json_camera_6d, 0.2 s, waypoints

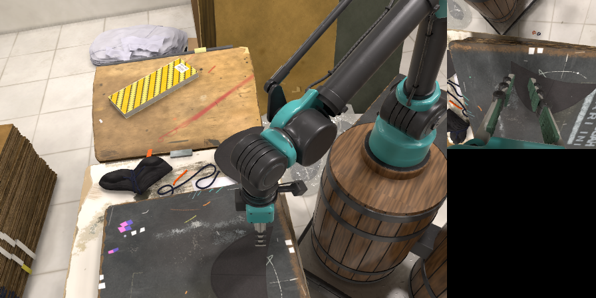R 81 183 802, 9 63 77, -2 77 -64, 32. Camera 1680, -9 -64 -77
{"arm": {"position": [0.081, 0.183, 0.802], "rotation": [0.996, -0.043, -0.075, -0.015, 0.772, -0.636], "gripper": 0.032}}

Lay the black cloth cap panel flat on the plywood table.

{"arm": {"position": [0.084, 0.197, 0.820], "rotation": [0.996, -0.043, -0.076, -0.015, 0.772, -0.636], "gripper": 0.032}}
